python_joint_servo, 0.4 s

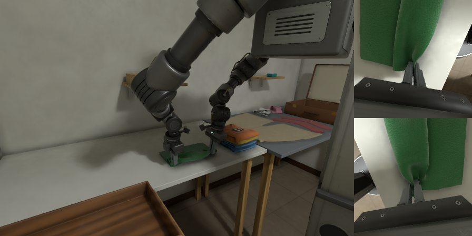R joints 54 14 -114 82 -43 -34 77, 397 -100 785, 12 8 -99, 95 -29 10, 7. L joints 42 16 -80 65 -53 -33 13, 465 113 785, 6 -13 -99, -95 29 -10, 5. Torso joints 944. Base. Camera -76 661 1234, 66 -69 -29, -72 -69 0
right.servo_j([0.939, 0.248, -1.989, 1.425, -0.753, -0.598, 1.339])
right.gripper.move(0.007)
left.servo_j([0.742, 0.283, -1.400, 1.134, -0.923, -0.571, 0.220])
left.gripper.move(0.005)
torso.move(0.944)
base.move(0.000, 0.000, 0.000)

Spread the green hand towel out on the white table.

right.servo_j([0.926, 0.247, -1.983, 1.445, -0.765, -0.622, 1.366])
right.gripper.move(0.006)
left.servo_j([0.721, 0.312, -1.405, 1.195, -0.930, -0.598, 0.237])
left.gripper.move(0.002)
